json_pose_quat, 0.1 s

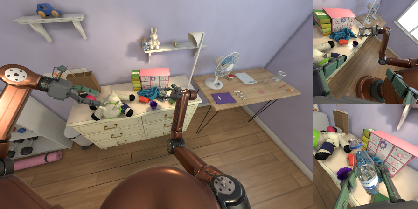R 776 -207 160, 71 49 -50, 69 -61 39, 59. L 593 202 384, 7 -75 -66, -90 -33 28, 138. Camera 158 -16 789, 62 -14 -77, -22 -98 0
{"right": {"position": [0.776, -0.207, 0.160], "rotation": [0.033, -0.746, -0.443, -0.497], "gripper": 0.059}, "left": {"position": [0.593, 0.202, 0.384], "rotation": [0.331, 0.776, -0.477, 0.246], "gripper": 0.138}}

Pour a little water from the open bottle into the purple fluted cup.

{"right": {"position": [0.780, -0.208, 0.153], "rotation": [-0.041, -0.720, -0.510, -0.469], "gripper": 0.050}, "left": {"position": [0.592, 0.201, 0.384]}}
